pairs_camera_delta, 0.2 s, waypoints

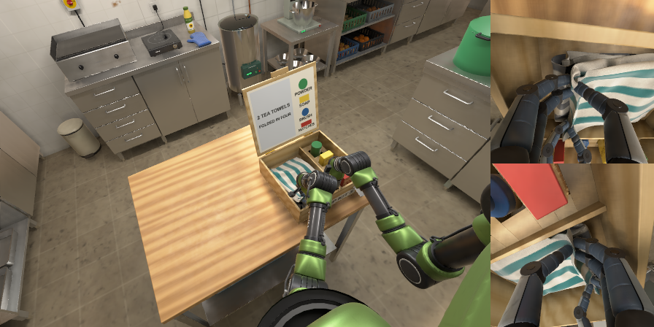R 354 96 1038, -8 66 74, 12 75 -66, 0, tips 0 -7 145, 12 9 146, -12 9 147. L 251 144 1012, 14 57 81, -46 -68 56, 0, tips 0 11 144, 12 -10 145, -12 -4 147. Base. Camera 952, -11 -64 -76

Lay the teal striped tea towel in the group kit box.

R: position x=+2 y=-1 z=+0 rotation rx=+0.0 ry=+0.1 rz=+0.0 grip=+13 thumb thumb_x=+0 thumb_y=-12 thumb_z=+0 index index_x=+0 index_y=+10 index_z=+0 middle middle_x=+0 middle_y=+9 middle_z=-1 | L: position x=-2 y=+2 z=+0 rotation rx=-0.1 ry=-0.1 rz=+0.0 grip=+14 thumb thumb_x=+0 thumb_y=+9 thumb_z=+1 index index_x=+0 index_y=-10 index_z=+2 middle middle_x=+0 middle_y=-14 middle_z=+0 | base forward=+0 left=+0 turn_left=+0.0
